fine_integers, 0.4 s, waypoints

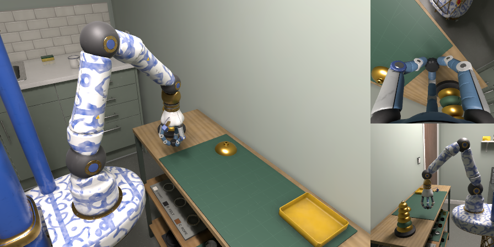R 414 84 95, 0 0 -100, -17 99 0, 24, tips 0 -20 146, 17 10 146, -17 10 147. Base. Camera -52 -680 706, 49 71 -51, 81 -58 -3
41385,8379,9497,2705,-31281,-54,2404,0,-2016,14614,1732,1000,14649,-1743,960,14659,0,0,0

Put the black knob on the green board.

40543,6965,4091,-1980,-31340,53,956,0,-717,14019,89,132,13760,-87,-60,13756,13,13,-1
